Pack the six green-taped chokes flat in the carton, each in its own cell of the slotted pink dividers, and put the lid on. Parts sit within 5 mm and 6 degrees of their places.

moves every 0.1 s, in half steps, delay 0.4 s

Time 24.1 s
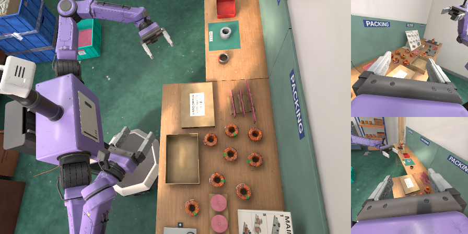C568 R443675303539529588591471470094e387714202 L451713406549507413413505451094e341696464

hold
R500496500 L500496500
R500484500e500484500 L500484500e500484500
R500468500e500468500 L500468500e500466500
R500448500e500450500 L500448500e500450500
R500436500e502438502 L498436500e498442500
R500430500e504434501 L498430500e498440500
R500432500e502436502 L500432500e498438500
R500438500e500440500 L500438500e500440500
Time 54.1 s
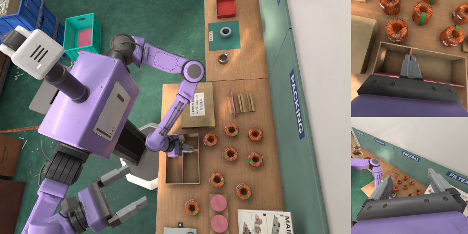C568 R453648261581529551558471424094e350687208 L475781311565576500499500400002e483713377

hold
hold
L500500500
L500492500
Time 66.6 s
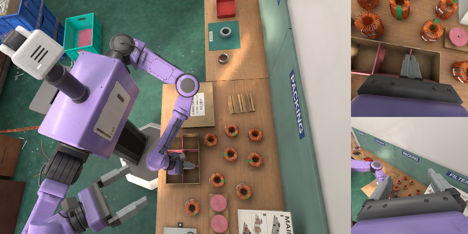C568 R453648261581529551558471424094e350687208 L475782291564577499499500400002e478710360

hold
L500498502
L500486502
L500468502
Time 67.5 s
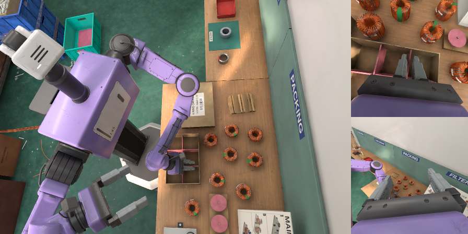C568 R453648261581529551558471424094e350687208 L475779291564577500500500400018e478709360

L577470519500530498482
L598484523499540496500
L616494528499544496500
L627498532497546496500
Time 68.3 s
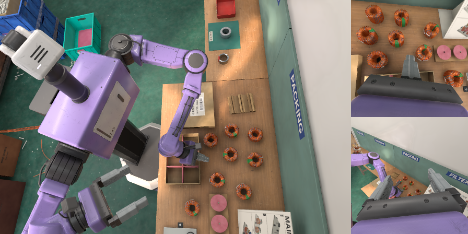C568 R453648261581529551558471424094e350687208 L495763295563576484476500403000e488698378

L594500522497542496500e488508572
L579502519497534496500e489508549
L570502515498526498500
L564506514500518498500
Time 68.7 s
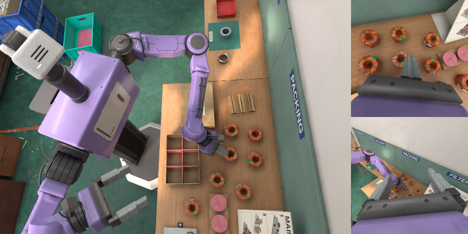C568 R453648261581529551558471424094e350687208 L516763301558574467451500413000e489699398

L561506510500514498500
L554510506500514498500
L545514503498514498500
L535524501498514500500
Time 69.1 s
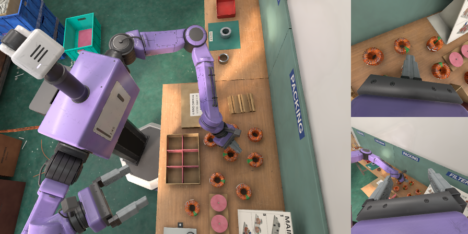C568 R453648261581529551558471424094e350687208 L529764304552573456435500424000e487700407

L527530501
L516532501500506500500
L508526500
hold
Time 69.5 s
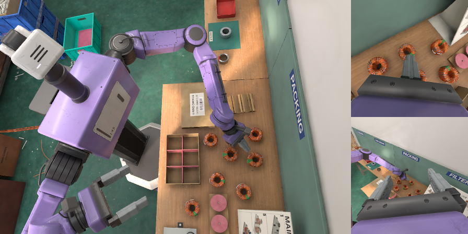C568 R453648261581529551558471424094e350687208 L538765305548573451429500429000e487700408

L500508500
hold
hold
hold
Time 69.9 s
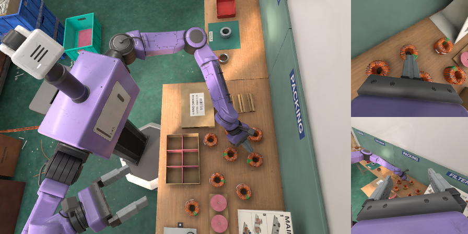C568 R453648261581529551558471424094e350687208 L541770305546573449427500432000e487702407

L509502492
L517506482
L530514467500498500500
L538522458
L538526458
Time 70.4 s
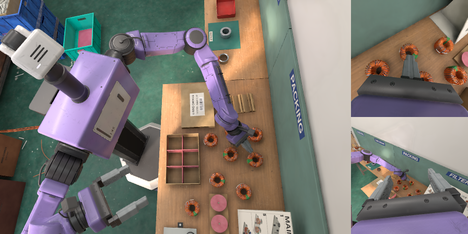C568 R453648261581529551558471424094e350687208 L541771305547573450427500432000e487702406

L532526465
L520528478500500498500
L510530490
L504528497
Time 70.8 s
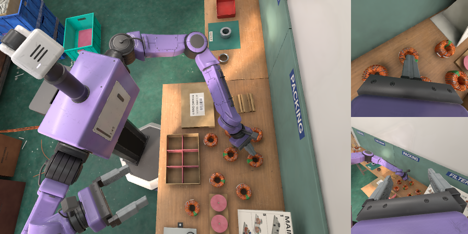C568 R453648261581529551558471424094e350687208 L545773301547573450427500432000e487703400

L502522500
hold
L500508500500500500510
L500502500500500500509
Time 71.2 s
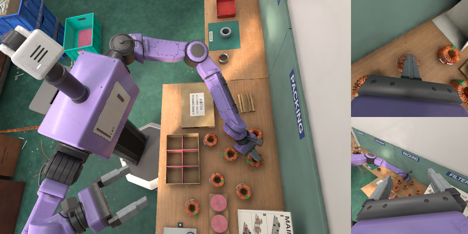C568 R453648261581529551558471424094e350687208 L549778296547573450427500431000e487706393

hold
hold
hold
hold
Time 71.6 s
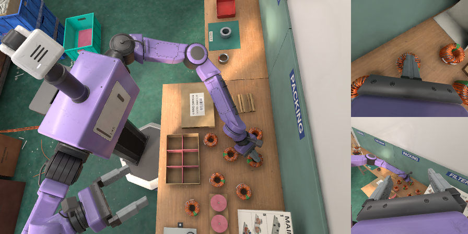C568 R453648261581529551558471424094e350687208 L549780296547572450427500431000e487708392

hold
hold
hold
hold
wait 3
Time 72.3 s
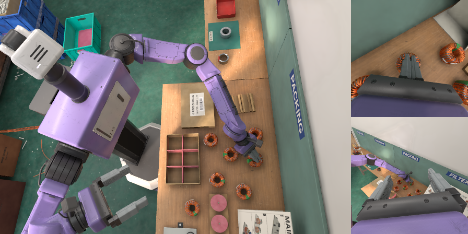C568 R453648261581529551558471424094e350687208 L549781296548572450427500431003e487708392

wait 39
L500486500
L500468500
L500430500500500500500
L496402499
L482388500
L464396501
L453420499
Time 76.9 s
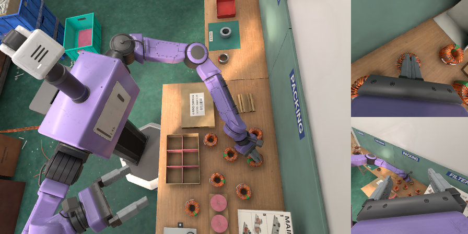C568 R453648261581529551558471424094e350687208 L549778296547573450427500431003e487707392

L449448498e501482526
L442470497
L432482495
L410486489
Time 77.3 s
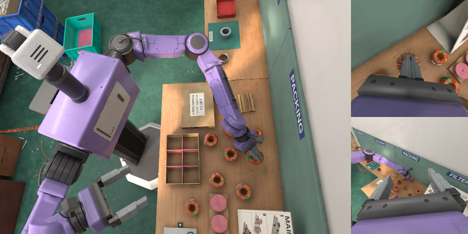C568 R453648261581529551558471424094e350687208 L546762296547573450427500431003e489698397

L386490480
L370494473
L363500466
L362504464
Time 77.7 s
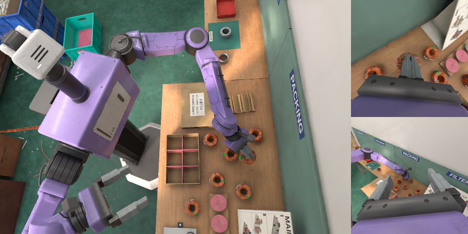C568 R453648261581529551558471424094e350687208 L536757295547573450427500431003e489696401

L362508462
L362508462
L362510462
L362510462
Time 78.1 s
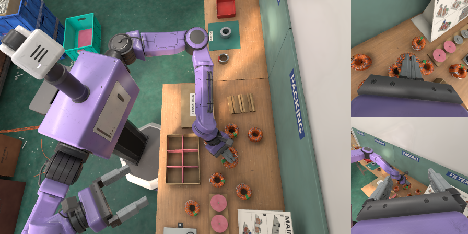C568 R453648261581529551558471424094e350687208 L516757291548573450427501431003e489695401

L366514463
L388522469
L414530476
L449532488
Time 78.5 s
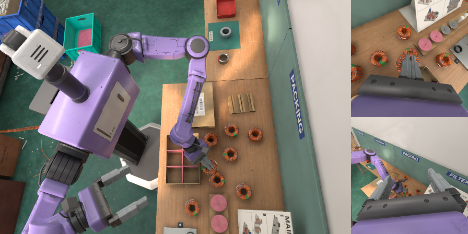C568 R453648261581529551558471424094e350687208 L494758285548572450427501431003e489697392

L475526495e493522487
L492516500
hold
hold
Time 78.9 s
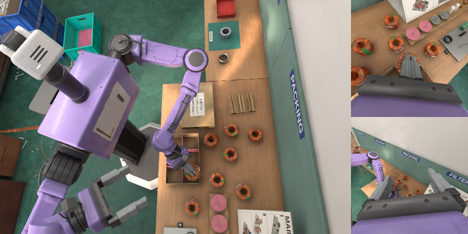C568 R453648261581529551558471424094e350687208 L476762280548572450427501431003e488699380

hold
hold
L502506500
L504518499
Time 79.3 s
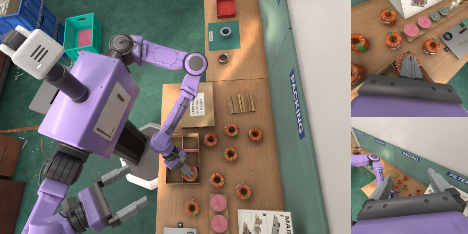C568 R453648261581529551558471424094e350687208 L474765279547573450427500431003e487702378

L504536499
L500548500
L500554502
L498554502
L498544502
L498530500
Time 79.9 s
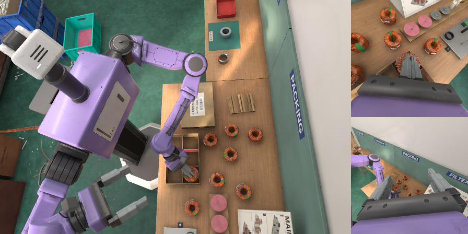C568 R453648261581529551558471424094e350687208 L475767279547573450427500431003e486703377

L498516500
hold
L498500502
hold
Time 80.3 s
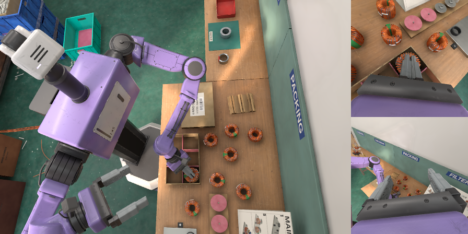C568 R453648261581529551558471424094e350687208 L475777279547573450427500431003e485708377

hold
L500496500500502500495
hold
hold
hold
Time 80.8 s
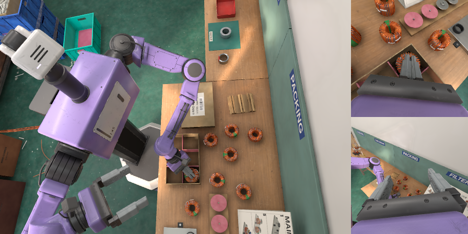C568 R453648261581529551558471424094e350687208 L475779279547573450427500431003e484710377

L500494502
L500480502
L503458504
L510434508
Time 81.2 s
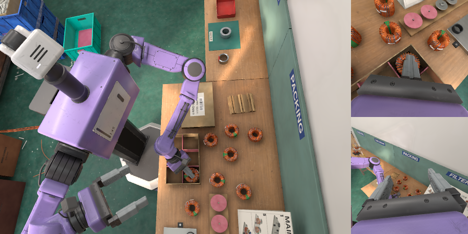C568 R453648261581529551558471424094e350687208 L475779279547573450427500432000e484709377

L529428525500502500500
L556440548500506502500
L581462569500510502500
L598482582500512502500
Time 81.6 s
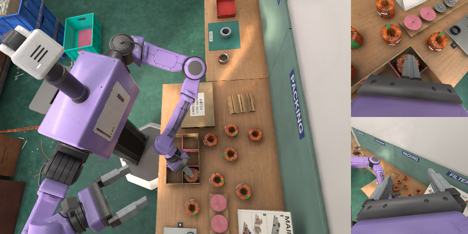C568 R453648261581529551558471424094e350687208 L475776279547573450427500432000e485708377

L605492587500514500500
L605498589500514500500
L607500589502514500500
L605502589502516502500e477476609
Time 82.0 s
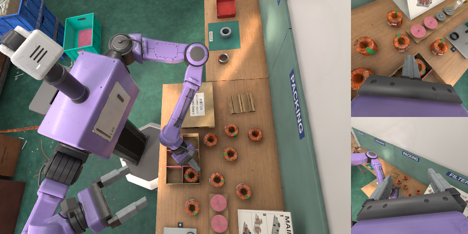C568 R453648261581529551558471424094e350687208 L484766287545573448424500435000e488701388

L596510583500514502500
L579518568500510502500
L556524548
L532526526
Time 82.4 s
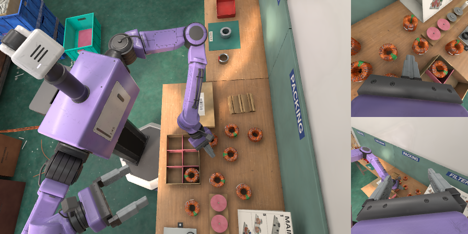C568 R453648261581529551558471424094e350687208 L501766301540573445419500441000e488697408

L514522509
L502512502
hold
hold
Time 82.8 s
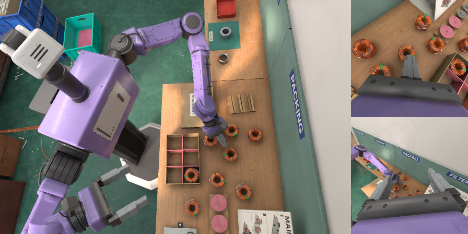C568 R453648261581529551558471424094e350687208 L513768312536574443416499446000e484694420

hold
hold
L500500500
hold
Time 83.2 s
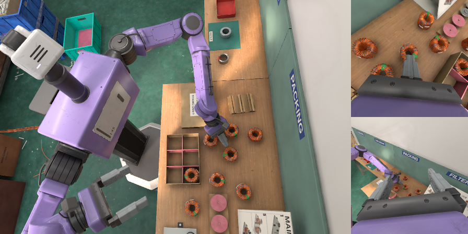C568 R453648261581529551558471424094e350687208 L515770313536574443416500446000e484695420

hold
L506504491
L513508481
L525516462
L533524451500500498500
L531528451
L525528460
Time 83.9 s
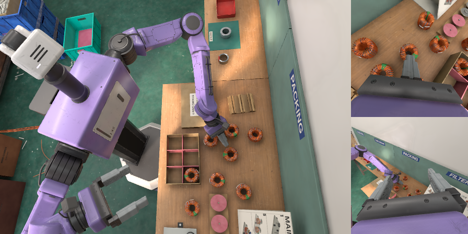C568 R453648261581529551558471424094e350687208 L515771313536574443416500446000e484695420

L516528476
L508530488
L503528495
L502524498
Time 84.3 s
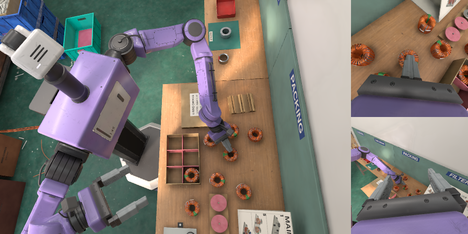C568 R453648261581529551558471424094e350687208 L519774306537574443416500446000e486698412

hold
L500508500500500500510
L500502500500500500509
L500500502
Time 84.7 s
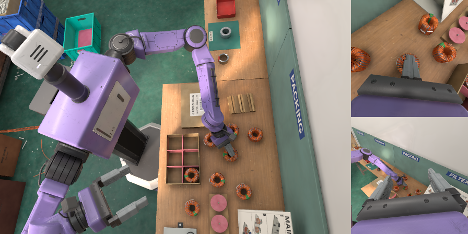C568 R453648261581529551558471424094e350687208 L521779303537574443416500446000e487700408

hold
hold
hold
hold
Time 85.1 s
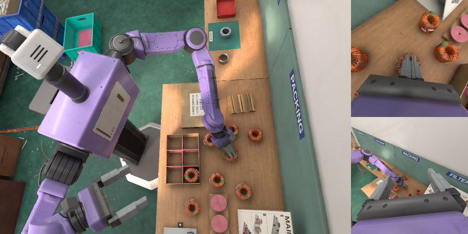C568 R453648261581529551558471424094e350687208 L521781303537574443416500446003e487702407

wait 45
L500484500
L500464500
L500426500
L496396499
L485386499
L473396497
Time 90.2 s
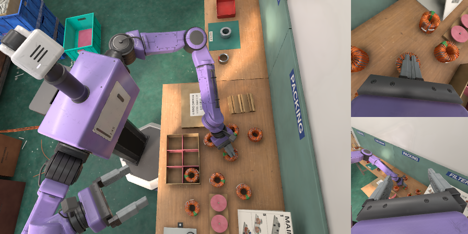C568 R453648261581529551558471424094e350687208 L522780303537574444416500446003e487702407

L463426497
L454454493
L434476485
L409486473
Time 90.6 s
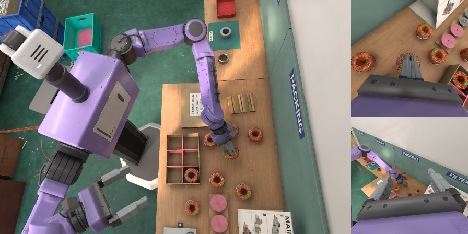C568 R453648261581529551558471424094e350687208 L521767303537574444416500445003e488693410

L384492462
L368498453e510518447
L361502448e511520433
L361504446e508526419
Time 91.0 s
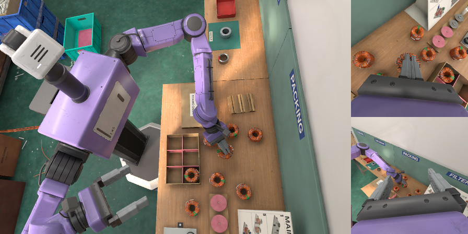C568 R453648261581529551558471424094e350687208 L513758301537574444416500445003e488689412

L361504446e506522407
L361506446e502518396
L361508446e496514387
L365510447e487518382
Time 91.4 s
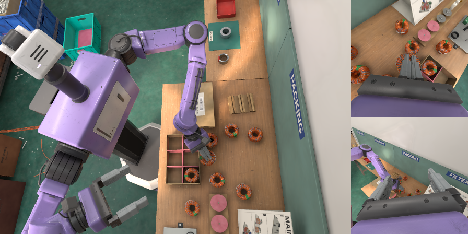C568 R453648261581529551558471424094e350687208 L492758294537574444416500445004e489691404

L383520456
L408528467
L443530481
L472526491
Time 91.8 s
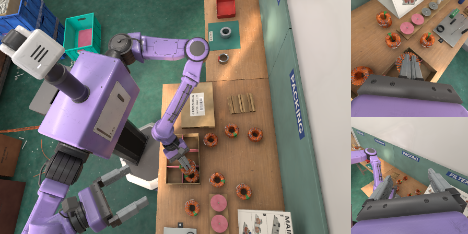C568 R453648261581529551558471424094e350687208 L469759285537574444416500445004e490694388

L491516498
hold
hold
hold
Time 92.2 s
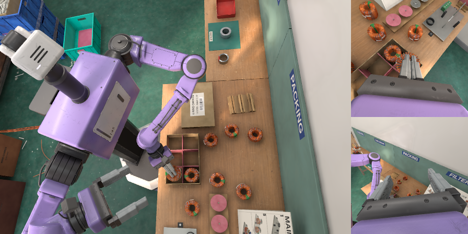C568 R453648261581529551558471424094e350687208 L456763279537574444416500445004e487698373

hold
L498508500
L500522500
L500540500
L500550502
L498556502
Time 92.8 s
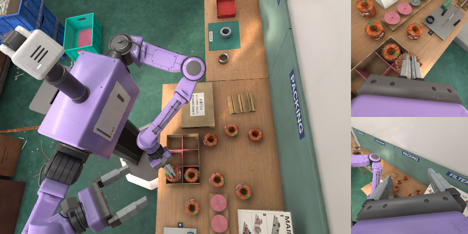C568 R453648261581529551558471424094e350687208 L455765279537574444416500446004e486699371

L498552502
L498542502
L500528502
L498514502
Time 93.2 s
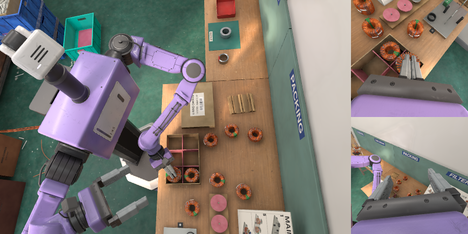C568 R453648261581529551558471424094e350687208 L455771279537574444416500446004e485703371

hold
hold
hold
R506506491500502502460 L500498500500500500495
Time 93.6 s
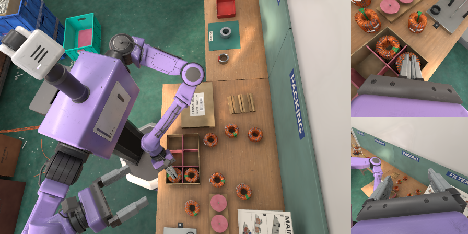C568 R453648261581529551558471424094e350687208 L455779279537574443416500446004e484707371

R513516475501506504460 L500496500
R530534447504514507460 L500486500
R544550424504520509460 L500470502
R554562404506526511460 L507444507
R560570394507528513478 L519422513500498500500
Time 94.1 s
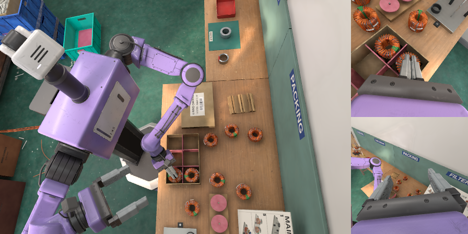C568 R453648261581529551558471424094e350687208 L455780279537574443416500446004e483708371

R564576393507530513500 L545418532500492500500
R568582401505530515500 L572426553502484502500
R570592421505530515500 L595442569502478502500
R570598443505530515500 L607452578502476502500
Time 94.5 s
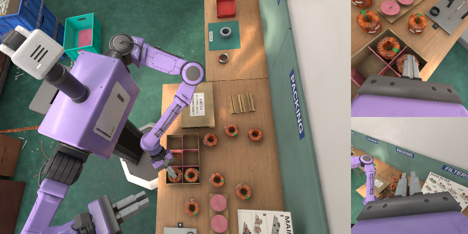C568 R459655250584532544552476418011e349689209 L455775279537574443416500446000e484705371

R569604470505532515500 L612460582500476502500
R566608495505536517500 L612462582500476500500
R563610520507536517500 L612462582500478500500
R563612538507534515500 L611462584502478502500
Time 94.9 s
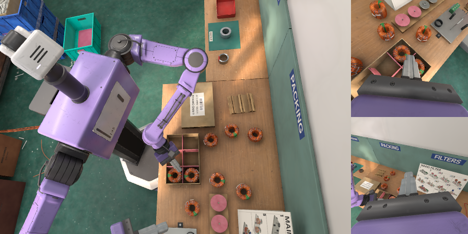C568 R468666235587536533542482411000e349689209 L462764285539574446419500441000e489696381

R563614549507532513500 L613464584502476502500
R562616553507532513500 L611466586502474502500
R562616555507530513500 L608470591502472502500
R562616555507530513500 L603474596502474502500
